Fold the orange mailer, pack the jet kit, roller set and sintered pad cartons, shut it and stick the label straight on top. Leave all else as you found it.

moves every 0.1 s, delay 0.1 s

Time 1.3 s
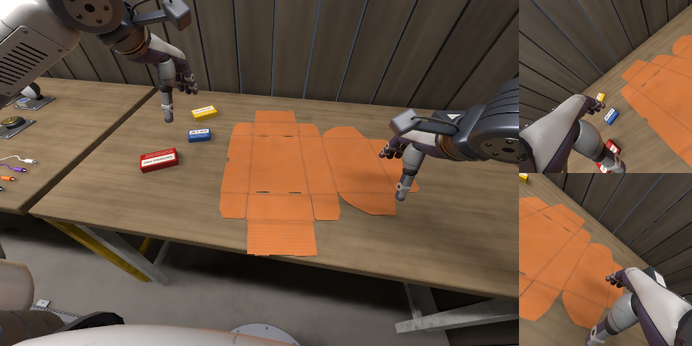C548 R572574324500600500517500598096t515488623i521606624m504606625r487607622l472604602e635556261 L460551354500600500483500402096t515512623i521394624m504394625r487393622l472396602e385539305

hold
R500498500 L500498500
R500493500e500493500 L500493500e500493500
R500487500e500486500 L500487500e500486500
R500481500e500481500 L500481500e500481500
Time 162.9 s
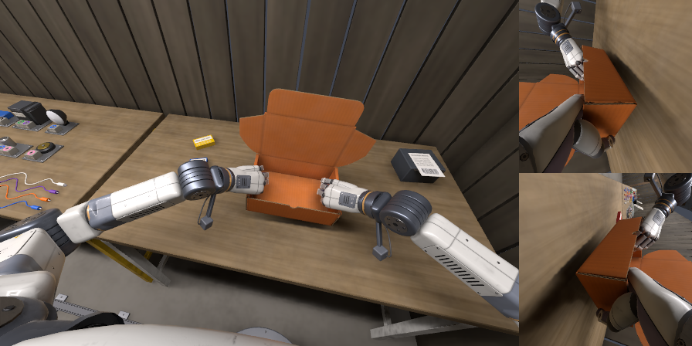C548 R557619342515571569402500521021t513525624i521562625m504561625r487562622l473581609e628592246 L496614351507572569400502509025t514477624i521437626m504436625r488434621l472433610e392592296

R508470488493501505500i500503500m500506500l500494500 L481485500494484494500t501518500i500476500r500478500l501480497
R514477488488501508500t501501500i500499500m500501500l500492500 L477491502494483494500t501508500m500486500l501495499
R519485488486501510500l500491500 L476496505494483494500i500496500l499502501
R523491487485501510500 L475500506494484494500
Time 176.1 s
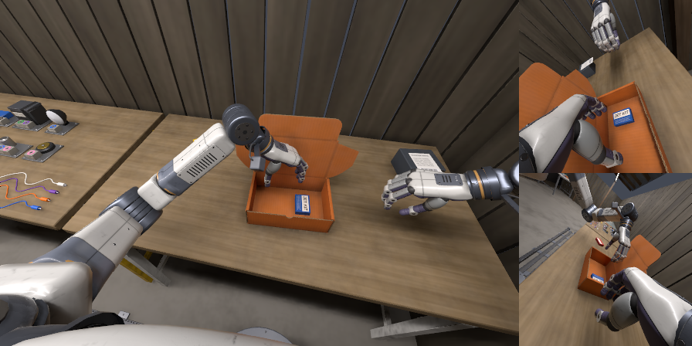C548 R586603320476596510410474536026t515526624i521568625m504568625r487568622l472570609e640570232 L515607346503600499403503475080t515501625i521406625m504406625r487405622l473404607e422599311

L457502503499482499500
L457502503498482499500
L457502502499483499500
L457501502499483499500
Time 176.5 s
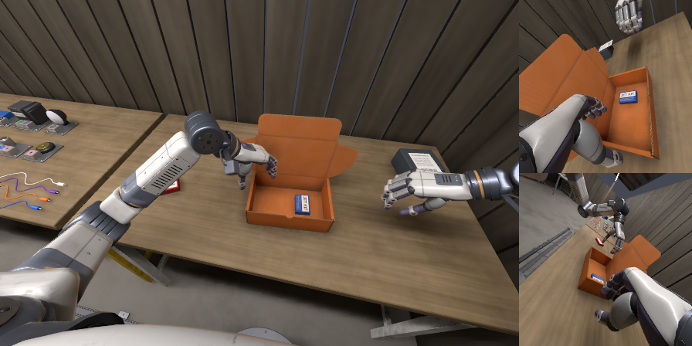C548 R586603320476596510410474536026t515526624i521568625m504568625r487568622l472570609e640570232 L496608348506600499414505450080t515501625i521406625m504406625r487405622l473404607e406600301

L457501503499482499500
L457502503499482499500
L458502505499482499500
L458501509499482499500
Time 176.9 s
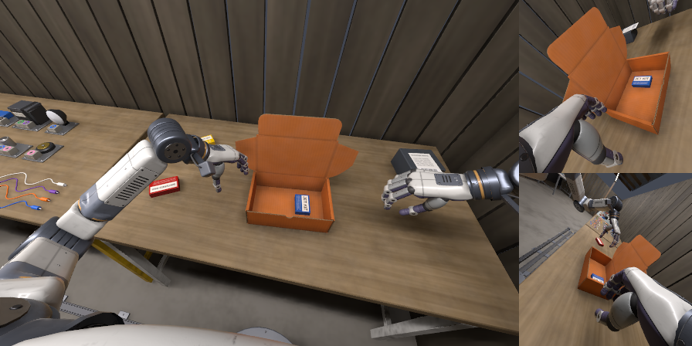C548 R586603320476596510410474536026t515526624i521568625m504568625r487568622l472570609e640570232 L477609349508600500431506428080t515501625i521406625m504406625r487405622l473404607e392597290

L462501516499482499500
L468502526499482499500
L476502534499482499500
L483501539499482499500
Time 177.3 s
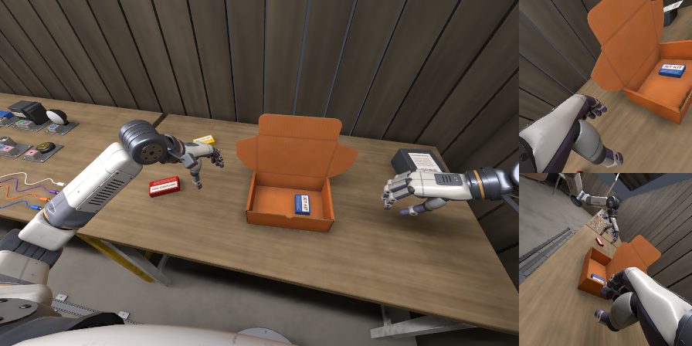C548 R586603320476597510410474536026t515526624i521568625m504568625r487568622l472570609e640570232 L463609356510599500450506414080t515501625i521406625m504406625r487405622l473404607e387595286

L487501540499482499500
L489501541499482499500
L489501541499482499500
L488501541500482499500
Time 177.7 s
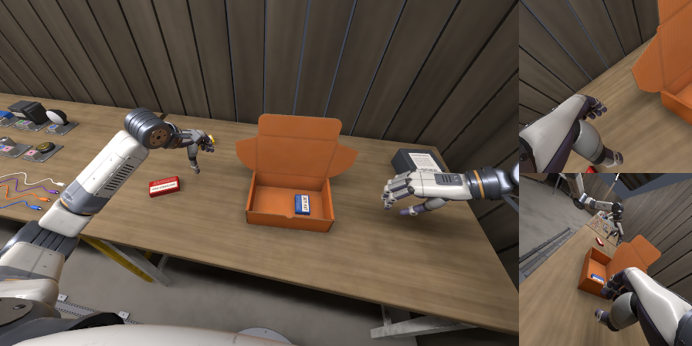C548 R586603320476597510410474536026t515526624i521568625m504568625r487568622l472570609e640570232 L456609375512599501479504402080t515501625i521406625m504406625r487405622l473404607e395596295

L488500541500483500500
L489500541499482500500
L489501541499482499500
L489501541500482499500
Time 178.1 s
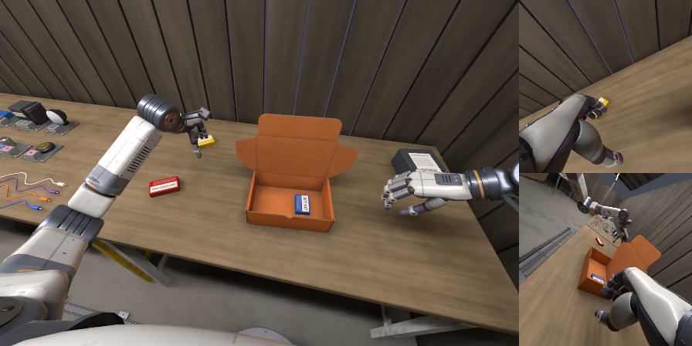C548 R586603320476597510410474536026t515526624i521568625m504568625r487568622l472570609e640570232 L451610393513599503506502400080t515501625i521406625m504406625r487405622l473404607e405595304

L488501541500482499500
L489501541500482499500
L489504541500482499500
L490509540500482499500
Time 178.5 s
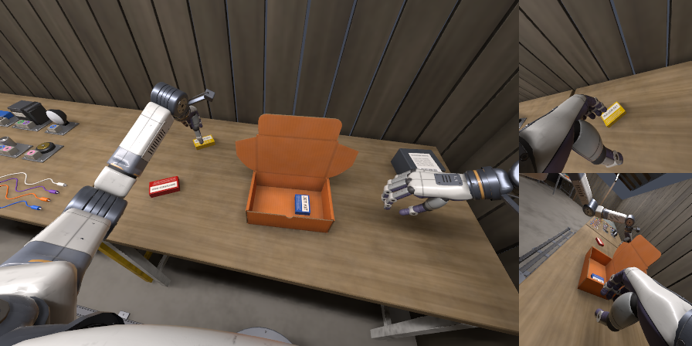C548 R586603320476597510410474536026t515526624i521568625m504568625r487568622l472570609e640570232 L445610411514599506532501405080t515501625i521406625m504406625r487405622l473404607e417590315

L490518538500485500500
L490529536500491500500
L493527527501496500500
L497514513
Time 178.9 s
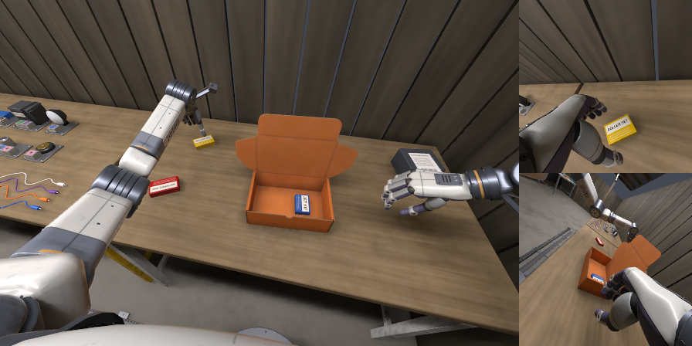C548 R586603320476597510410474536026t515526624i521568625m504568625r487568622l472570609e640570232 L441620427514599507549499413080t515501625i521406625m504406625r487405622l473404607e428584322

hold
hold
hold
L501522505501503506500t500497500i500505500m500505500r500505500l500504502
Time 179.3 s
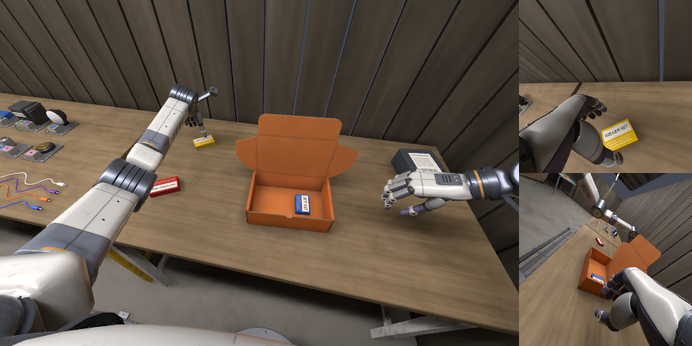C548 R586603320476597510410474536026t515526624i521568625m504568625r487568622l472570609e640570232 L441621429514599508550500413080t515501625i521406625m504406625r487405622l473404607e429584323

L501542510501505511500
L502544507501504509500t500497500i500505500m500505500r500505500
L501530503t500497500i500505500m500505500r500505500l500503501
L500516500t500497500i500505500m500505500r500505500l500507501
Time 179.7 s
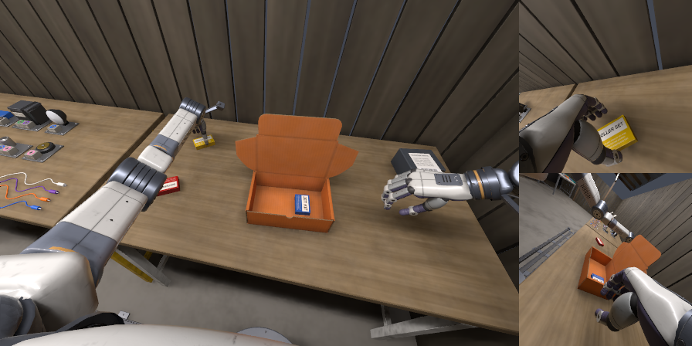C548 R586603320476597509410474536026t515526624i521568625m504568625r487568622l472570609e640570231 L440636432503600509545506411072t515498625i521411625m504411625r487411622l473408608e435584323

Li500505500m500505500r500505500l500507501
Lt500497500i500505500m500505500r500505500l500506500
Li500505500m500505500r500505500l500504500
Lt500497500i500505500m500505500r500505500l500504500
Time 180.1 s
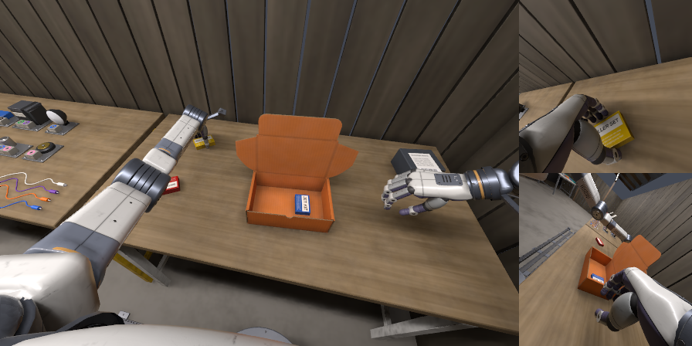C548 R586603320476597510410474536026t515526624i521568625m504568625r487568622l472570609e640570232 L440639432503600509545507411064t515495625i521416625m504416625r487416622l473416609e436585324

Lt500497500i500505500m500505500r500505500l500505500
Lt500497500i500505500m500505500r500505500l500505500
Lt500496500i500505500m500505500r500505500l500505500
Li500505500m500505500r500505500l500505500
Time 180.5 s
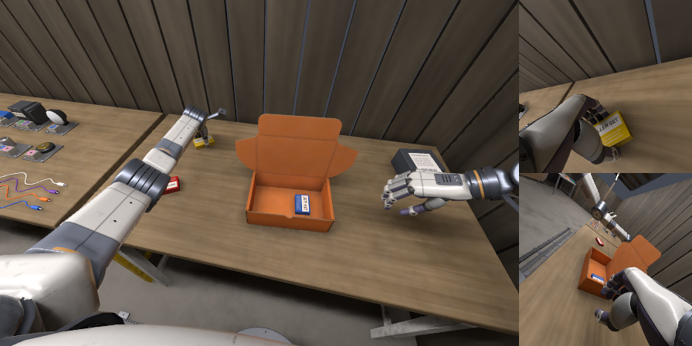C548 R586603320476597510410474536026t515526624i521568625m504568625r487568622l472570609e640570232 L440639432503600509545507411054t515492625i521423625m504422625r487422622l473422609e436585323

Lt499500500i500501500m500501500r500506500l500504500
Lt499495500i500502500r500501500
L500499500t500489499i500503499m500501499
L500493500t500486499i500504499m500502499r500501500
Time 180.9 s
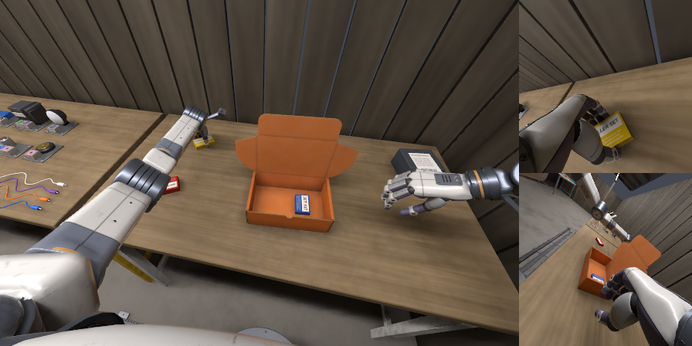C548 R586603320476597510410474536026t515526624i521568625m504568625r487568622l472570609e640570232 L440638432503600509545507411053t515492625i521425626m504425626r487426622l473427609e436585323

L500484500t500488499i500505499m500503499
L500471500t500487499i500508499m500506499r500502499l499503500
L500459500r500503499
L500454500
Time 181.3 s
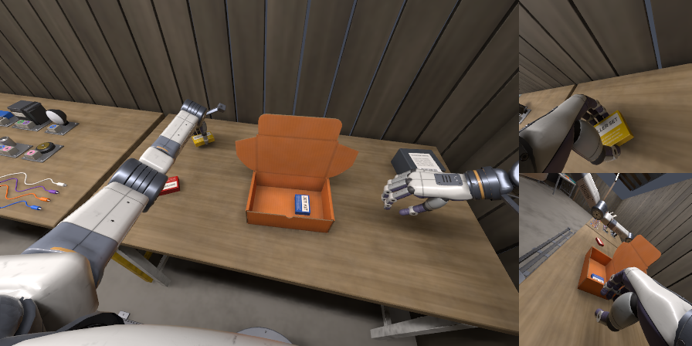C548 R586603320476597509410474536026t515526624i521568625m504568625r487568622l472570609e640570232 L440629432503600509545507411050t516490625i521425625m504425625r487425622l472428609e433583323

L500457500r501501500l500501500
L499474500
L500490500
hold
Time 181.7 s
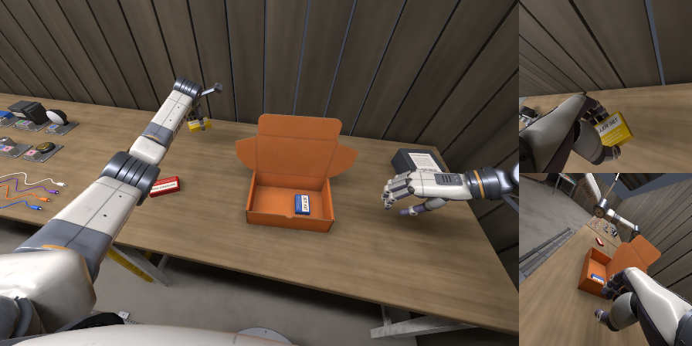C548 R586603320476597510410474536026t515526624i521568625m504568625r487568622l472570609e640570232 L440615432503600509545507411050t516490625i521425625m504425625r488425622l472430609e431580325

hold
L503495487499508500500e482509492
L507489474499516500500e468517484
L507488467500518500500
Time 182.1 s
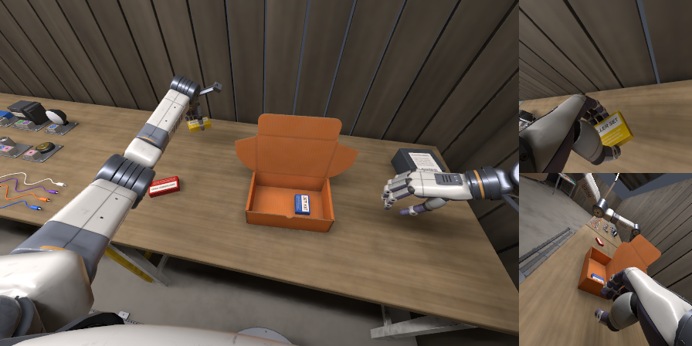C548 R586603320476596509410474536026t515526624i521568625m504568625r487568622l472570609e640569231 L441613428504600508538506408050t516490625i521425625m504425625r488425622l472430609e428581323

L509491466500519499500
L509495466500519500500
L510498467500518500500
L509499467499518500500
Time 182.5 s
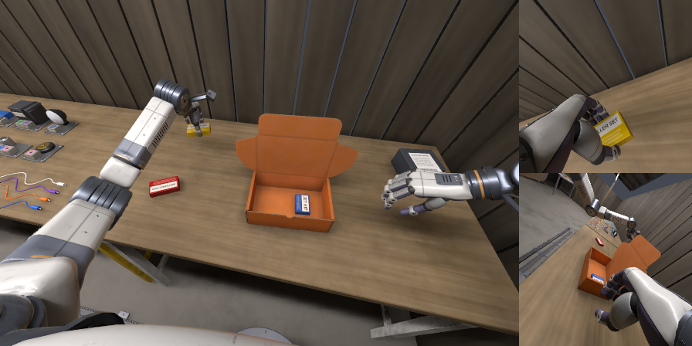C548 R586603320476596510410474536026t515526624i521568625m504568625r487568622l472570609e640570232 L446610412506600508508507401050t516490625i521425625m504425625r488425622l472430609e412591312

L509499466499519499500
L509499465500519499500
L509500466500519500500
L509500466499519500500
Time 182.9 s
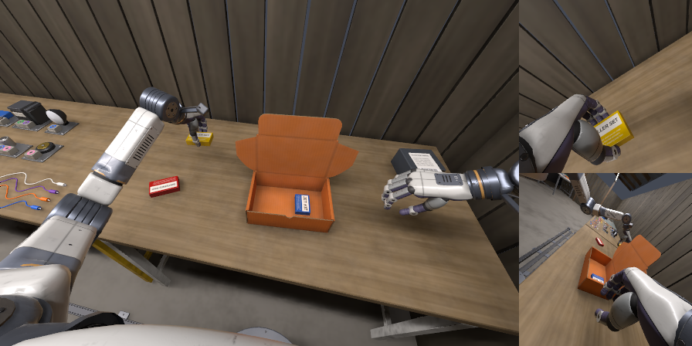C548 R586603320476597510410474536026t515526624i521568625m504568625r487568622l472570609e640570232 L450610397508600506480507402050t516490625i521425625m504425625r488425622l472430609e403594304

L510500466499519500500
L509499467499518500500
L509499466499518500500
L509499466500518499500
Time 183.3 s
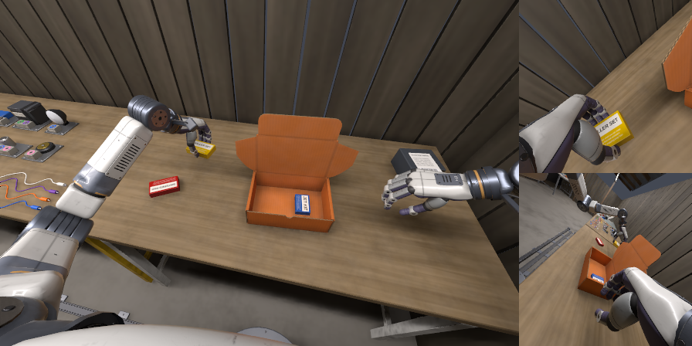C548 R586603320476597510410474536026t515526624i521568625m504568625r487568622l472570609e640570232 L454609382508600502454506411050t516490625i521425625m504425625r488425622l472430609e396594297

L509499466500519499500
L509500466499519500500
L510500467499518500500
L510499467500518500500
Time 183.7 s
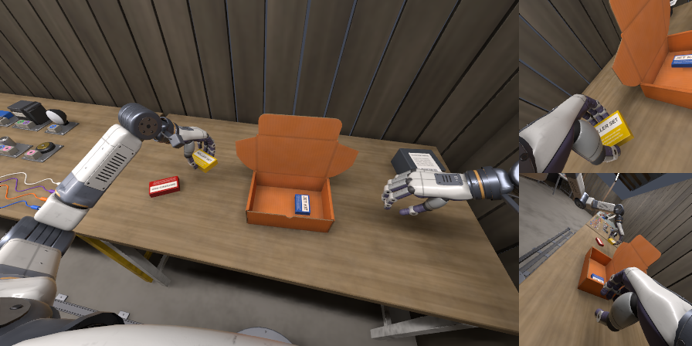C548 R586603320476597510410474536026t515526624i521568625m504568625r487568622l472570609e640570232 L458609367509600500432506427050t516490625i521425625m504425625r488425622l472430609e390594291

L509499467500518500500
L512500468499519500500
L516499471499518500500
L523499477499518500500
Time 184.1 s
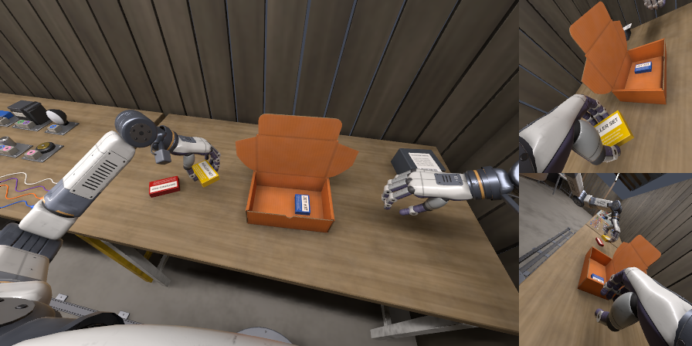C548 R586603320476597510410474536026t515526624i521568625m504568625r487568622l472570609e640570232 L462609355508600498416506446050t516490625i521425625m504425625r488425622l472430609e387593288

L529499483499518499500
L533499490500518499500
L534499495500518500500
L536499497500518500500
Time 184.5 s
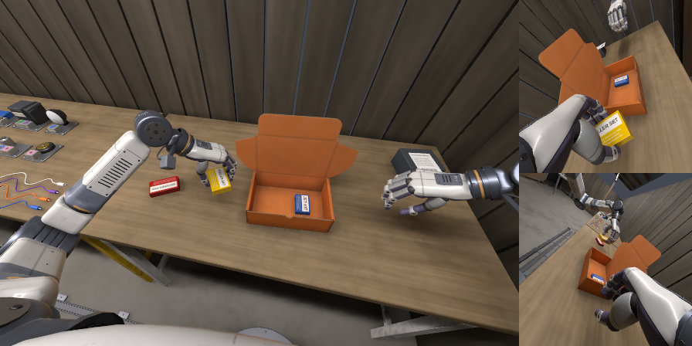C548 R586603320476597509410474536026t515526624i521568625m504568625r487568622l472570609e640570232 L477609348508600495404506474050t516490625i521425625m504425625r488425622l472430609e396596296

L536499498500518500500
L535499498500518500500
L535499498500518500500
L540499498500515500500
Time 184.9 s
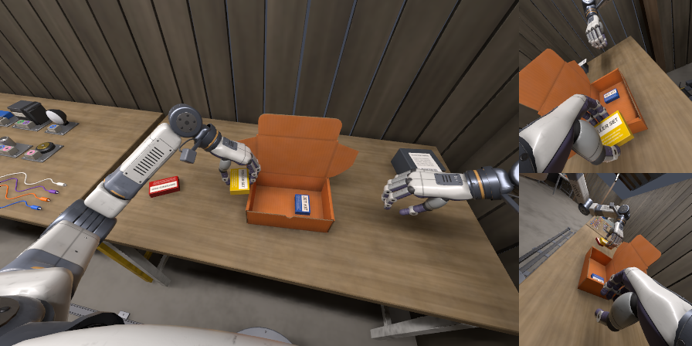C548 R586603320476597509410474536026t515526624i521568625m504568625r487568622l472570609e640570232 L492608347506600493400506501050t516490625i521425625m504425625r488425622l472430609e410597307

L545500497500512500500t499487499m500504499r499502499
L546505497500507500500
L545514498
L531530500
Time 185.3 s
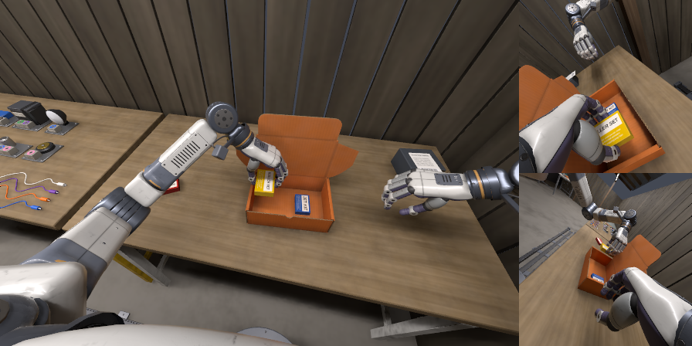C548 R586603320476597509410474536026t515526624i521568625m504568625r487568622l472570609e640570232 L512611346505600492401506513050t515490624i521425625m504425625r487425621l472430609e426598313

L515544501
L504551503
L500550503
L499535501
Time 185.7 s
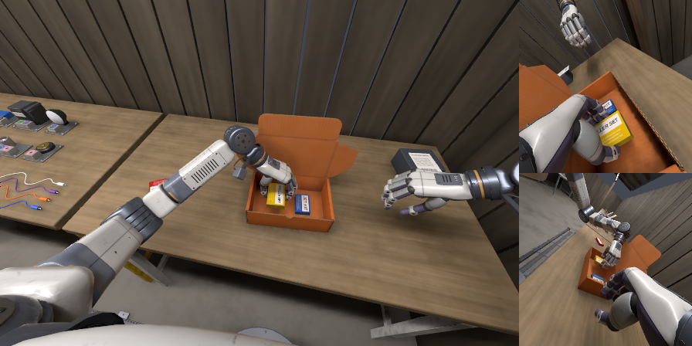C548 R586603320476597510410474536026t515526624i521568625m504568625r487568622l472570609e640570232 L516631347505600492401506513050t515490624i521425625m504425625r487425621l472430609e429605308

L500518500
L500509500
L500508500
L500505500
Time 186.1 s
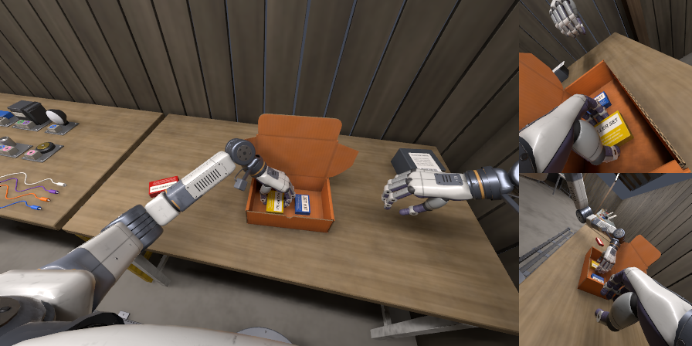C548 R586603320476597510410474536026t515526624i521568625m504568625r487568622l472570609e640570232 L516638347505600492401506513050t515490624i521425625m504425625r487425621l472430609e428607307

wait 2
Lt499493500i500503500m500502500r500501500
Lt501500500i500500501m500501500r500501500
Lt500502500i500498500m500498500r500498500l500498500
Lt500504500i500496500m500496500r500495500l500495500
Lt500509500i500486499m500488500r500487500l500484500
Lt500515500i500480500m500480500r500483500l499477498
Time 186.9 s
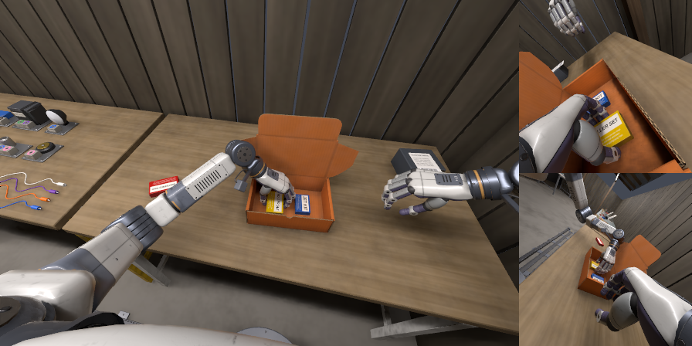C548 R586603320476597510410474536026t515526624i521568625m504568625r487568622l472570609e640570232 L516638347505600492401506513057t515494625i521422626m504422625r487422621l472426609e428607306

L500500500t500508500i500484500r500485500l500482497
Lt500502500r501490500
Ll501496498
Lt499498500
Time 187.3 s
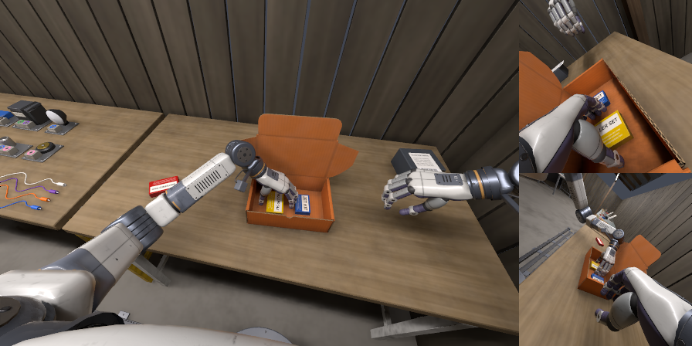C548 R586603320476597510410474536026t515526624i521568625m504568625r487568622l472570609e640570232 L516638347505600492401506513084t516504625i521404626m504404625r487404621l473408608e429607306

L500488499
L500467498l499497499
L499452497500499500500
L498448496500496500500
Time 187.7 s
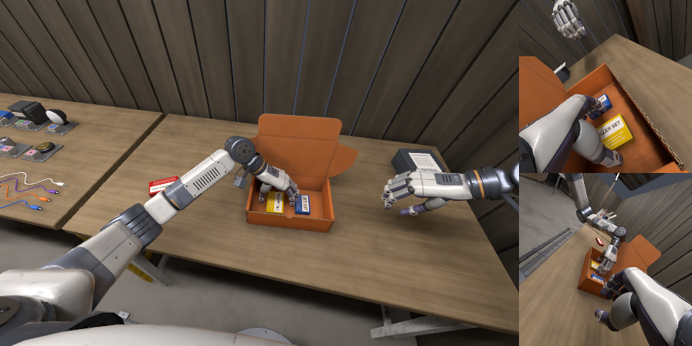C548 R586603320476597510410474536026t515526624i521568625m504568625r487568622l472570609e640570232 L516629346505600493401506512083t515502625i521404626m504404625r488403621l473404607e428603309

L495454496500492500500
L490463497500487501500
L482474499499483501500
L474484501499482501500
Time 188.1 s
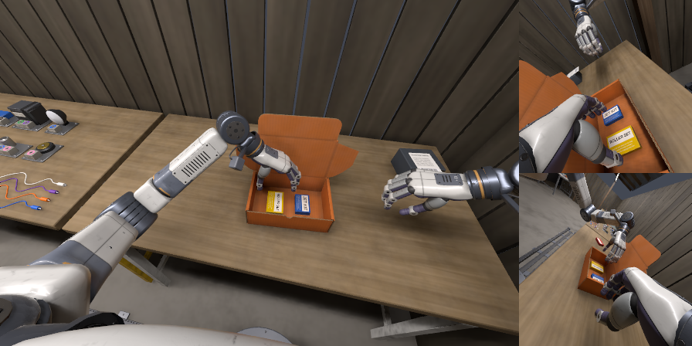C548 R586603320476597510410474536026t515526624i521568625m504568625r487568622l472570609e640570232 L514612345506600494400506501083t515502625i521404626m504404625r488403621l472403606e425600312

L470492502500482501500
L468497502500482501500
L467500503500482501500
L467502503500483501500
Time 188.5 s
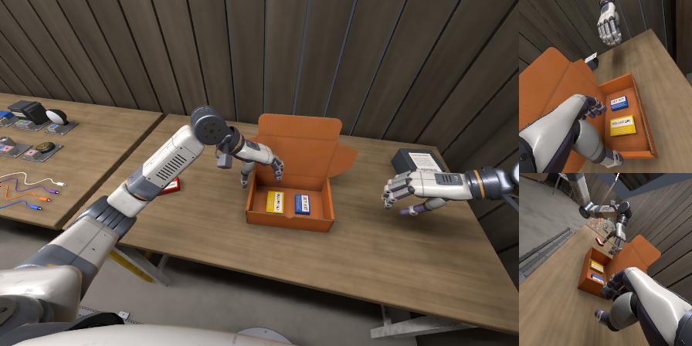C548 R586603320476596510410474536026t515526624i521568625m504568625r487568622l472570609e640570232 L499607346506600495405504470083t515502625i521404626m504404625r488403621l472403606e410599305

L467502503500483501500
L467502503500482501500
L467502503500482501500
L467502503499482501500
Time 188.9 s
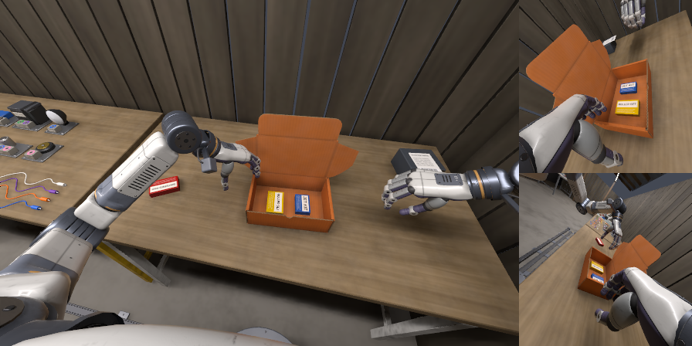C548 R586603320476596510410474536026t515526624i521568625m504568625r487568622l472570609e640570232 L487608347506600497414503448083t515502625i521404626m504404625r488403621l472403606e401598299

L468501503499483502500
L467501503500482502500
L467502504500482501500
L467502505500482501500
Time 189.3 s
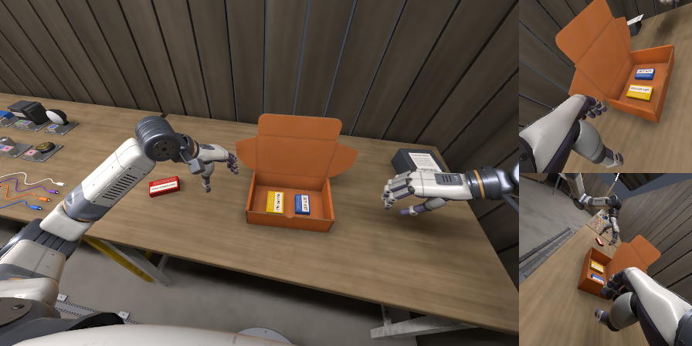C548 R586603320476596510410474536026t515526624i521568625m504568625r487568622l472570609e640570232 L470608349505600498434502425083t515502625i521404626m504404625r488403621l472403606e389595289

L467502507500482501500
L469501508500483501500
L469501509500483502500
L469501510500482502500
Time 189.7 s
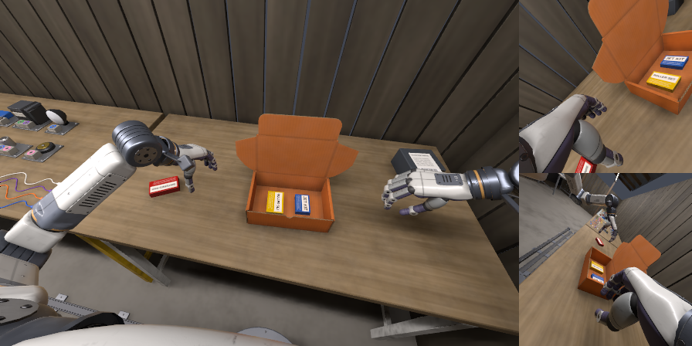C548 R586603320476597510410474536026t515526624i521568625m504568625r487568622l472570609e640570232 L456609352505600499456501410083t515502625i521404626m504404625r488403621l472403606e383591282

L468501511500482501500
L469501511500482501500
L469501511500482501500
L469502512500482501500
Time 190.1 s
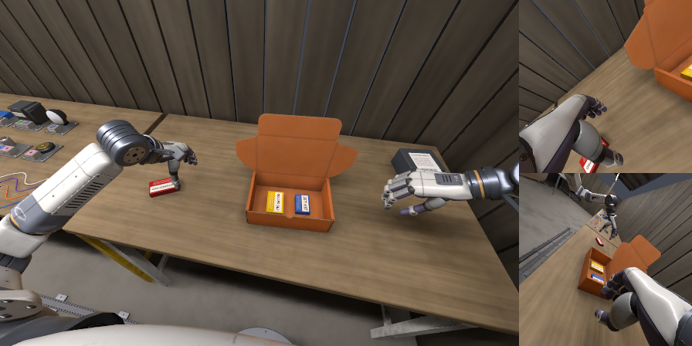C548 R586603320476597510410474536026t515526624i521568625m504568625r487568622l472570609e640570232 L443609357503600500482500402083t515502625i521404626m504404625r488403621l472403606e379589279

L470503511500482502500
L470504511500482502500
L470507511500483501500
L471511510500483501500
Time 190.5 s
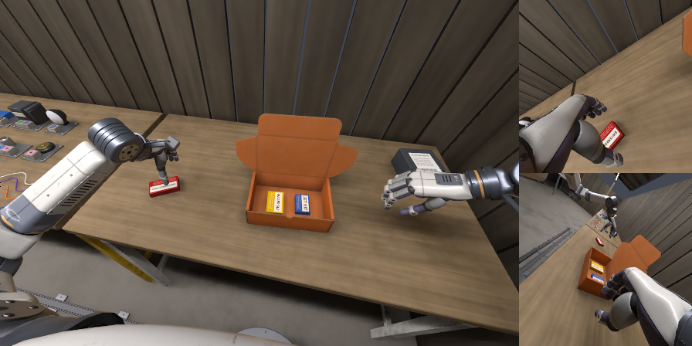C548 R586603320476597510410474536026t515526624i521568625m504568625r487568622l472570609e640570232 L429611362501600500510500400083t515502625i521404626m504404625r488403621l472403606e378588277

L472518510500484501500
L473526511500489501500
L478524508500493501500
L489512504
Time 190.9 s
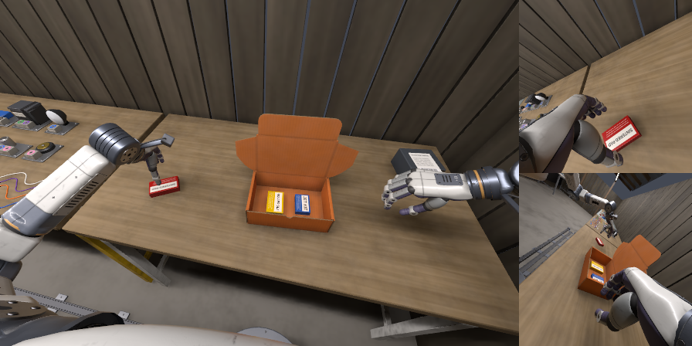C548 R586603320476597510410474536026t515526624i521568625m504568625r487568622l472570609e640570232 L417620366500600500529500404083t515502625i521404626m504404625r488403621l472403606e378590275

hold
L501500500
hold
L500512500t500497500i500504500m500505500r500505500l500504502
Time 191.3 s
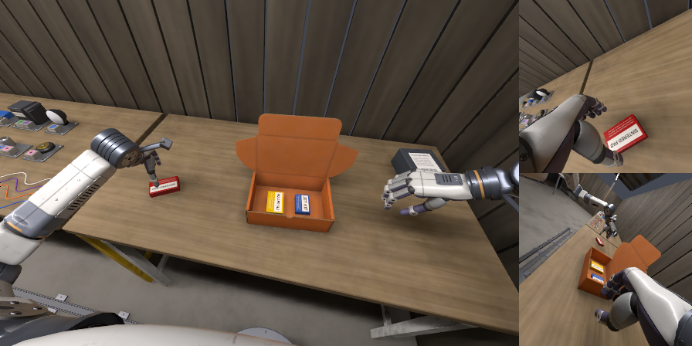C548 R586603320476597510410474536026t515526624i521568625m504568625r487568622l472570609e640570232 L415621367500600500531500405083t515502625i521404626m504404625r488403621l472403606e378590275

L499533501500498500500
L498543501i500504500m500505500r500505500l500504502
L499538501t500498500i500504500m500505500r500505500l500504501
L500523500t500498500i500504500m500505500r500505500l500504501
